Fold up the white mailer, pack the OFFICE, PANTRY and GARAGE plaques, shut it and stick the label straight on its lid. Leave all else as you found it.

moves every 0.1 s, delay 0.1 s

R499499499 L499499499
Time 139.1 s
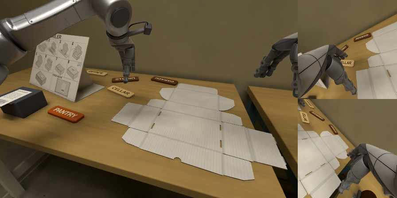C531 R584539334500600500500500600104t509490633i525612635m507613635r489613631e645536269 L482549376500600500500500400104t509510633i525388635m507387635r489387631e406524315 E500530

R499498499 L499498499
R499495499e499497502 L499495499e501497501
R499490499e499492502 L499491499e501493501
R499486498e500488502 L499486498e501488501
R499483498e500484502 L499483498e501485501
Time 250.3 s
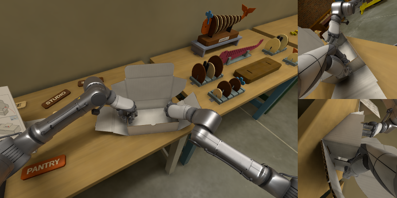C548 R530645367501552585400498502000t518543622i520556624m507548568r489546561e612625261 L475645348501600499400500492000t518456633i525444635m506443635r489450630e391610287 E500547

R500505500502500499500t503529482 L493503512500506500500t502464480
R501505499502500500500t503529482 L495503507500503501500t502464480
R501505499501500500500t503529482 L498503503t502464481
Rt503529481 Lt502464481
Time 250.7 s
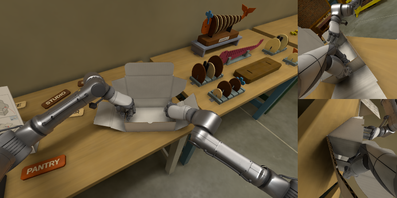C548 R530645367500550587400498502000t518543622i520556624m507548568r489546561e611626260 L473645352500600499400500500000t518456633i525444635m506443635r489450630e391607291 E500547

Rt503529482 L499503500t502464481
Rt503529482 Lt502464480
R501505499503500500500t503529482 Lt502464480r500502499
R501506498509500500500t503529482 Lt502464480
R500506498511501499500t503529482 Lt501464481
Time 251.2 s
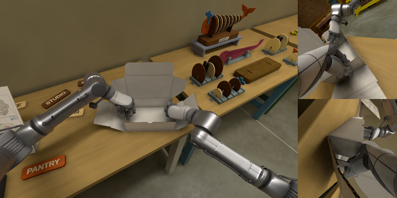C548 R530645367500548588400498501000t518543622i520556624m507548568r489546561e611627258 L473645352500600499400500500000t518456633i525444635m506443635r489450630e391607291 E500547

R500506498510501499500t503529482 Lt501464480
R500506499506500500500t503529481 Lt501464480r500501500
R501507499t504527485i506476481 Lt501464480m499514492
Rt504527485 Lt501464480
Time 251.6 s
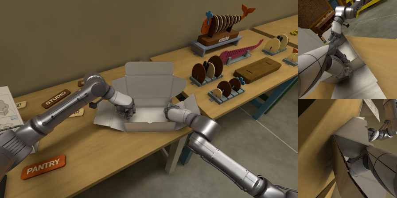C547 R530644367501538593400498502000t518543622i520556624m507548568r489546561e607631253 L473645352500600499400500500000t518456633i525444635m506443635r489450630e392607291 E500547

R501507499504500499500t504527485 Lt501464480r500501500
Rt504528485 Lt501463480m504515491
Rt504528485 Lt500467483i496519490r500499500
Rt504528485 Lt500484494i498509496m501506497
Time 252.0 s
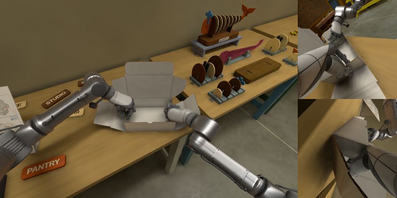C547 R530644367501538592400498502000t518543622i520556623m507548568r489546561e608631254 L473645352500600498400500500000t517457633i525444635m503443635r489450630e392607291 E500547

Rt504528485 L500502499t500501500i500501500m495501500r500501500
Rt504528485 L500501499i500499500m495500500r500501500
Rt504528485 L500501500m498499500r500499500
Rt504528485 L501498500t500500499i500499500
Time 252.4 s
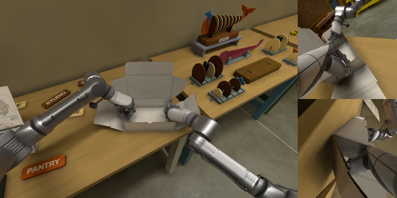C548 R530644367501538592400498502000t518543622i520556623m507548568r489546561e608631253 L473645352500600498400500499000t517459634i525443635m502443635r488450631e391607291 E500547

Rt504528485 L502495500t500501500i500497500m500498500r500495500
Rt504528485 L501482500500500497500t499505500i500492500m500494500r500495500
Rt504528485 L499465499500500493500t499509500i500490500m502491500r500485501
Rt504528485 L494456500501500490500t498510500i500489500m503490499r500482502
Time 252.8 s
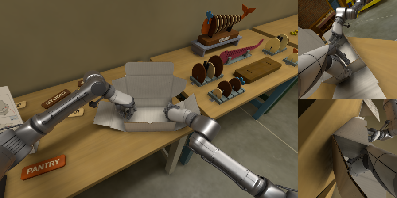C548 R530644367501538592400498502000t518543622i520556623m507548568r489546561e608631253 L473642352501600498400501499006t517461634i525439635m501438635r488447630e391606292 E500547

Rt504528485 L488457501501499489500t498511500i500489500m502490499r500481502
Rt504528485 L477467503500499489500t498510500i500490500m501489500r500490500
Rt504528485 L465479506500500489500i500493500m502493500r500492499
Rt504528485 L457488508500500489500e482499482
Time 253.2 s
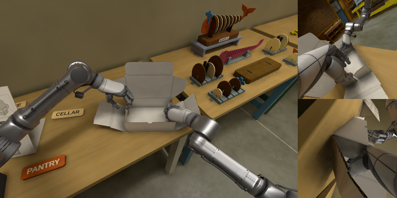C548 R530644367501538592400498501000t518543622i520556623m507548568r489546561e608631253 L469625353516599500401516499034t515474634i525425635m504425635r488425632e384602290 E500547

Rt504528485 L454493508500499489500m502499500
Rt504528485 L461496507500499491500
Rt504528485 L471498506500500494500
Rt504528485 L484499503500500497500
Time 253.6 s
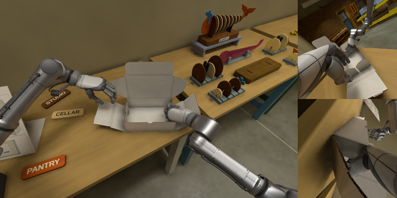C548 R530644367501538592400498501000t518543622i520556623m507548568r489546561e608631253 L451621356532595501405532498041t514478634i525421635m506421635r488421631e377601282 E500547

Rt504528485 L494499501
Rt504528485
Rt504528485
Rt504528485
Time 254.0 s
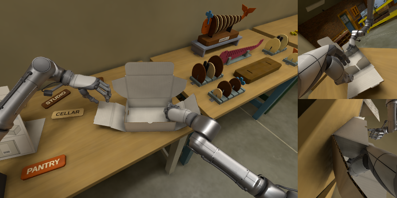C548 R530644367501538592400498501000t518543622i520556623m507548568r489546561e608631253 L447621357534594501406534498041t514478634i525421635m507421635r488421631e376601281 E500547

Rt504528485
Rt504528485
Rt504528485 L502500499
Rt504528485
Rt504528485
Rt504528485
Rt504528485
Rt504528485 L499501500500500499500t500498500i500502500m500502500r500502500
Rt504528485 L493507499500500497500t501496500i500504500m500504500r500505500
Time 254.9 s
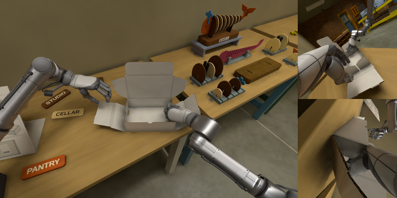C548 R530644367501538592400498501000t518543622i520556623m507548568r489546561e608631253 L447621357534594501406534498041t514478634i525421635m507421635r488421631e376601281 E500547

R502506500t504528485 L486514498500500494500i500504500
R502505500t504528485 L479523497500500491500t501496500i500504500m500504500r500505500
Rt504528485 L477531496500501488500i500504500m500504500
R501505499t504528485 L483537498500501487500t500497500
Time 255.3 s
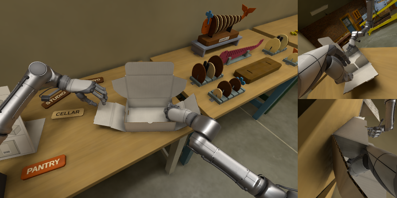C548 R530644367501538592400498501000t518543622i520556623m507548568r489546561e608630253 L442627357542591501409542498032t515474634i525426635m507425635r488426631e376604277 E500547

Rt504528485 L492537499500500487500t500499500i500501500m500499500
Rt504528485 L506526499500500487500t501490498i499505499m500502500
Rt504528485 L513512499501500488500t500500501i500500501m500501500
Rt504528485 L510504500t500499500i500501500m500501500
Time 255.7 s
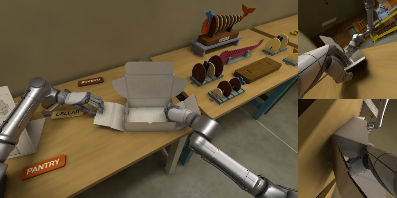C548 R530644367501538592400498501000t518543622i520556623m507548568r489546561e608631253 L439640356560580501420560499025t515469633i525430635m507428635r488428631e382613273 E500547

Rt504528485 L504501500500500498500t499503501i501498500
Rt504528485
Rt504528485
Rt504528485 L501497499500500500500t500498500i500502500m500502500r500502500
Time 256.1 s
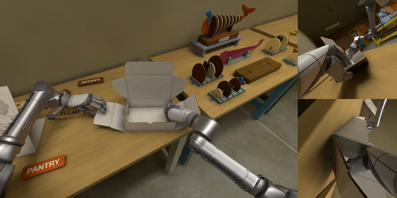C548 R530644367501538592400498501000t518543622i520556623m507548568r489546561e608631253 L441641356565576501424565499025t515470634i525429635m507429635r488428631e384615273 E500547

Rt504528485 L504494499500500497500t501495500i500504500m500504500r500504500
Rt504528485 L507491499500500495500r500504500
Rt504528485 L510488500500500496500t501496500i500504500m500504500r500504500
Rt504528485 L511485500500500497500t501496500i500504500m500504500r500504500
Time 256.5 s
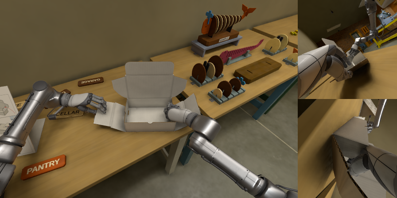C548 R530644367501538592400498501000t518543622i520556623m507548568r489546561e608631253 L443639356568574501426568499018t516466634i525432635m507432635r488432631e385615273 E500547

Rt504528485 L512484499i500504500m500504500r500505500
Rt504528485 L513485499500500500500t501497500i500504500m500504500r500505500
Rt504528485 L514486500500500502500t501496500i500504500m500504500r500505500
Rt504528485 L515487500500500505500i500504500m500504500r500505500
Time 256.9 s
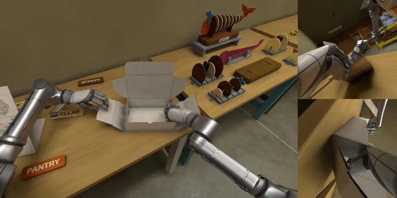C548 R530644367501538592400498501000t518543622i520556623m507548568r489546561e608631253 L447633356569572501428569499009t516462634i525437635m507437635r488437631e385616273 E500547

Rt504528485 L516487499500500509500t501496500i500505500m500504500r500505500
Rt504528485 L517487499500500513500t501496500i500505500m500504500r500504500e491486509
Rt504528485 L518488500500500516500t500499500m500502500r500503500
Rt504528485 L519490500500500518500t501489496i498505498m500502499r500502499
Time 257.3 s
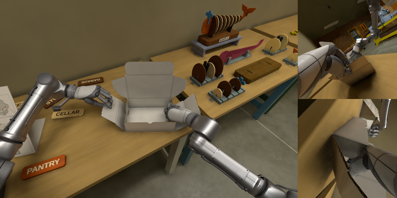C548 R530644367501538592400498501000t518543622i520556623m507548568r489546561e608631253 L454628356560580500420560499001t517459635i525442636m507442635r488443632e383612276 E500547

Rt504528485 L519491500500500519500t502478490i497509495m500504497r500503499
Rt504528485 L519493500500500519500t503472487i497512493m499506496r500504498
Rt504528485 L519495499500500519500t503474488i498513494
Rt504528485 L518497499500500519500t502474489m499507497
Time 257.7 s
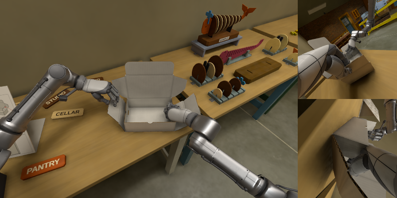C548 R530644367501538592400498501000t518543622i520556623m507548568r489546561e608631253 L460625356535594500406535499000t517457633i524443635m507443634r488443631e381604283 E500547

Rt504528485 L518499500500499518500t502474489
Rt504528485 L518501500500499518500t502474488
Rt504528485 L519503500499500519500t502474488m500506497
Rt504528485 L519505500499500519500t502474488
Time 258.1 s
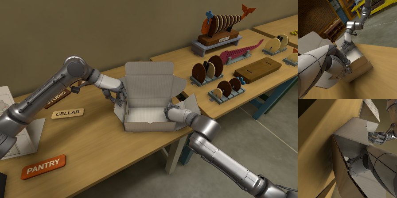C548 R530644367501538592400498501000t518543622i520556623m507548568r489546561e608631253 L467624357509600501400509499000t517457634i526444635m506443634r488444631e385597294 E500547

Rt504528485 L519507499499500519500t502473488
Rt504528485 L518509499499500519500t502473488m500505498
Rt504528484 L517511499499500519500t502473488
Rt504528485 L516512499499500519500t503473488
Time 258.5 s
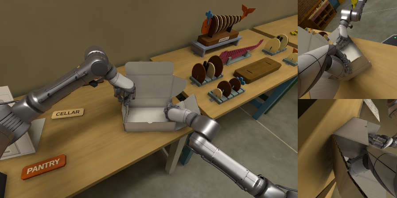C547 R530644367501538592400498502000t518543622i520556623m507548568r489546561e608631254 L473624357481598500402481499000t517458634i525444634m506444634r488444631e394591306 E500547

Rt504528485 L517508500500500519500t503474489i496513494m500507497
Rt504528485 L516502499500500517500t503475489r501506497
Rt504528485 L510500499t503475489r501507497
Rt504528485 L504500499500500503500t502475489i498515493
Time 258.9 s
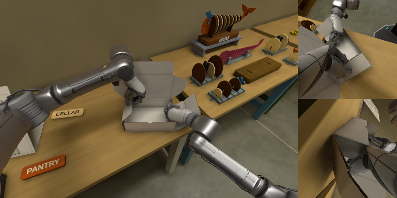C548 R530644367501538593400498501000t518543622i520556623m507548568r489546561e608631253 L479626357455589499411455499000t517457633i524443635m507443635r488442632e407586315 E500547

Rt504528485 Lt502475489r500506497
Rt504528485 Lt502475489
Rt504528485 Lt502475490i498514494m499508496
Rt504528485 L499501500t502477490i498513494m499507496r500505498
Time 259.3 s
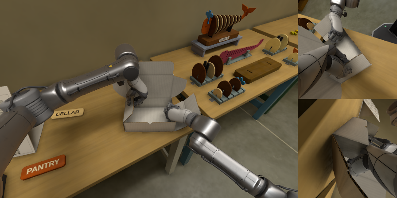C548 R530644367500538593400498501000t518543622i520556623m507548568r489546561e608631253 L480626356453588499412453499000t517457633i525443635m507443635r489443631e409585315 E500547

Rt504528485 L493499500500500494500t501488496i498506497m500503498r500502499
Rt504528485 L483496499500500487500t500500499i498500500m501500500r500499500
Rt504528485 L471495499500500482500i499500500m500499500
Rt504528485 L464496499501500481500t500501500i500499500r500499500
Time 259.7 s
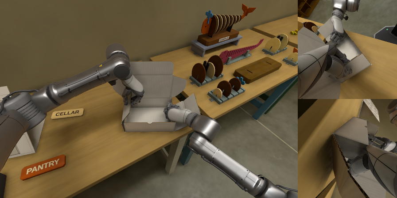C548 R530644367500538593400498501000t518543622i520556623m507548568r489546561e607631253 L476625356463593499407463499000t517458634i525442635m507442635r488442632e403587312 E500547

Rt504528485 L462499499501500481500m500499500r500499500
Rt504528485 L462503499500500481500t500501500i500498500m500498500r500498500
Rt504528485 L462507499500499481500t499504500i500494500m500494500r500494500
Rt504528485 L463509499500499481500t498509500i500491500m500490500r500490500
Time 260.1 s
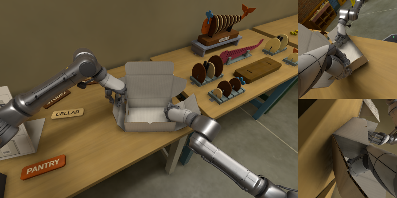C548 R530644367500538593400498501000t518543622i520556623m507548568r489546561e608631253 L461625356490600500400490499004t517460634i525441635m507440635r488440631e386591299 E500547

Rt504528485 L466507499500500481500t498511500i500488500m500488500r500488500
Rt504528485 L469502499500501481500t498511500i500488500m500488500r500489500
Rt504528485 L472493499500500481500t498510500i500489500m500490500r500490500
Rt504528485 L476482500500500481500t499506500
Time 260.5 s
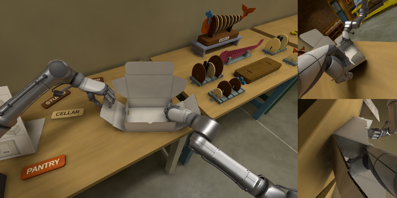C548 R530644367500538593400498501000t518543622i520556623m507548568r489546561e608631253 L448627356519598500402519499031t515473634i525426635m507426635r488426632e375596284 E500547

Rt504528485 L484482500500500486500
Rt504528485 L493491500
Rt504528485
Rt504528485
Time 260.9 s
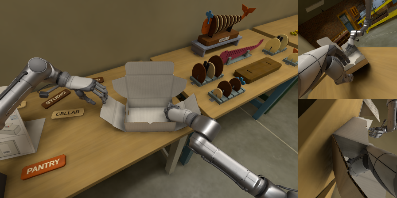C548 R530644367501538593400498501000t518543622i520556623m507548568r489546561e608631253 L443622356534594501406534499040t514477634i525421635m507421635r488421632e372597279 E500547

Rt504528485
Rt504528485 L500500500500500499500
Rt504528485 L494502501500500497500
Rt504528485 L487506503500500494500
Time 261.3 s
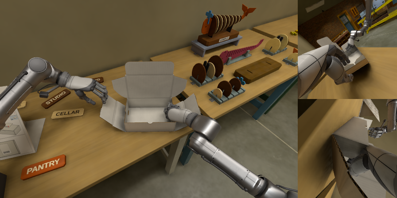C548 R530644367501538593400498501000t518543622i520556623m507548568r489546561e608631253 L443622356535594501406535499040t514477634i525421635m507421635r488421632e372597279 E500547

Rt504528485 L483515506500500490500
Rt504528485 L484523509500500487500
Rt504528485 L495533508500500488500
Rt504528484 L507536506500500491500
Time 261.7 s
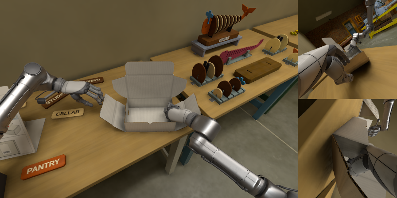C548 R530644367501538593400498501000t518543622i520556623m507548568r489546561e608631253 L437629359550587501413550499040t514477634i525421635m507421635r488421632e374601277 E500547

Rt504528484 L515522504500500494500
Rt504528484 L520505504501499496500m499498501
Rt504528484i506477482 L525489505503497496500m499499501
Rt504528484 L532482504506495495500m499499501
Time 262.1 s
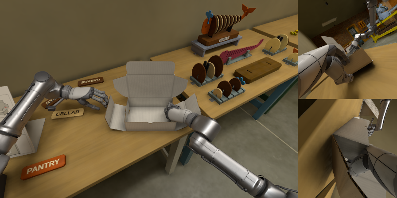C548 R531644367501538593400498502000t518542622i520556623m507548568r489546561e608631253 L443636361558581502419558499040t514477634i525421635m507421635r488421632e381608278 E500547

Rt504528484 L536481503507494495500
Rt504528484 L538485501508494495500
Rt504528484 L538491500508494495500
Rt504528484 L537496499507494495500m501500500
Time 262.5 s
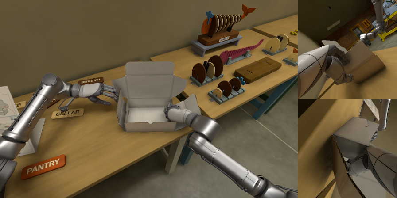C548 R530644367501538593400498502000t518542622i520556623m507548568r489546561e608631253 L458629363563576515423564499041t514477634i525421635m506421635r488421632e384613276 E500547

Rt504528484 L523498499e508508496
Rt504528484 L509499499502499499500i500499501
Rt504528484
Rt504528484 L500500499m499500500
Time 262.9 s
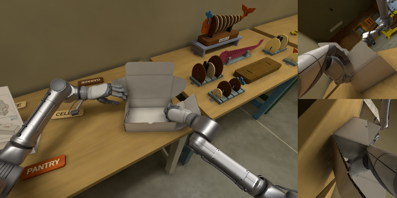C548 R530644367501538593400498501000t518542622i520556623m507548568r489546561e608631253 L466628363565573522426567499040t514477634i525422635m507421635r488421632e388618274 E500547

Rt504528484
Rt504528484
Rt504528484 L504501499
Rt504528484 L510504499
Rt504528484 L513507500
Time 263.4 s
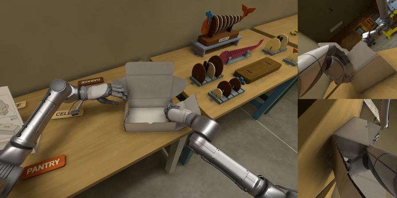C548 R530644367501538593400498501000t518542622i520556623m507548568r489546561e608631253 L467629363565573522426567499040t514477634i525421636m506421635r488421632e388618274 E500547

Rt504528484 L514509500i501499500
Rt504528484 L512510500
Rt504528484 L509512500
Rt504528484i506477483 L508512499500500504500
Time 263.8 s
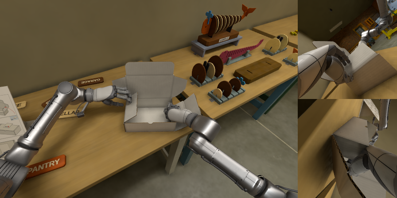C548 R530644367501538593400498501000t518542622i520556623m507548568r489546561e608631253 L472632364565573522426567499040t514477634i525421636m506421635r488421632e391620274 E500547

Rt504528484 L508512499500500512500
Rt504528484 L508510500500500518500
Rt504528484 L508509500500500519500
Rt504528484 L507509500500500519500
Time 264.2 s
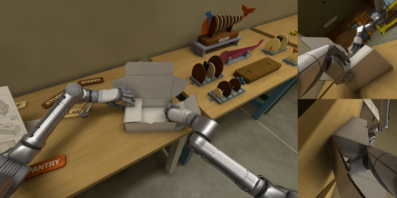C548 R530644367501538593400498501000t518542622i520556623m507548568r489546561e608631253 L475637364554581521417556499041t514477634i525420636m506421635r488421632e391618277 E500547

Rt504529484 L507510499500500519500i499501500
Rt504529484 L506510499500500519500
Rt504528484 L506510499500500518500
Rt504528484 L505507500500499513500
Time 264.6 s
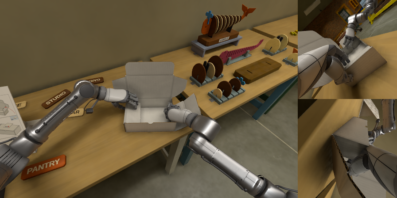C548 R530644367501538593400498501000t518542623i520556623m507548568r489546561e608631253 L476642364530593521405531499042t514478634i524421635m506421635r488421632e390613283 E500547

Rt504528484i505477483 L503504500500499507500t500498501i500501500
Rt504529484 L501501500500500502500
Rt504529484
Rt504528484 Li501501500
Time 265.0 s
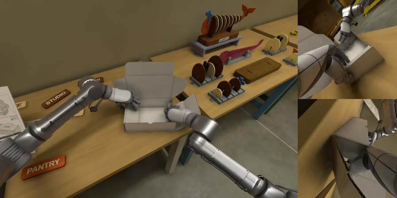C548 R530644367501538593400498501000t518542623i520556623m507548568r489546561e608631253 L476643364518596521402519498042t514479635i524421635m506421635r488421632e391611287 E500547

Rt504528484 L501502499501500501500i501500500m500504500r500504500
Rt504528484 L502503498504499504500t500498499m500507500r500507500
Rt504528484 L501504497508498506500m500510500r500510500
Rt504528484 L500504497511498506500t501489498i499504499m500501499r500503500
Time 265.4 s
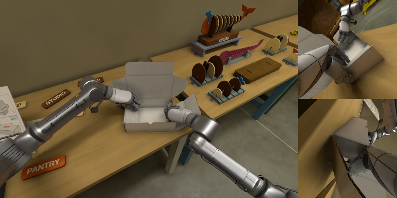C548 R530644367501538593400498502000t518542622i520556623m507548568r489546561e608631253 L476644364514596525401515498040t514479635i525421635m506425636r488426632e391611286 E500547

Rt504528484 L499503497513499505500t503472493i498513497m500503498
Rt504528484 L498503497514499505500t504459486i498520495m500507496
Rt504529484 L499502497514499504500t504459484i498521494m500510496
Rt504529483 L501500498513499503500t503465485i499519494m500509497
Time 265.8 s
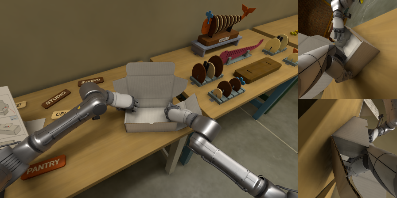C548 R531644367501538593400498502000t518542623i520556623m507548568r489546561e608631253 L475645363505590543400507498015t517463632i524432633m506431633r488428632e390614281 E500547

Rt504529484 L502499498512500502500t501473488i499515495m500507499r500504500
Rt504529483 L502500498511500502500t500476489i499514495m500506499r500506500
Rt504529483 L501500499510500502500t500474488i498515495m500507499r500506500
Rt504529483 L500500500510500502500t500472487i498515495m500508498r500505500
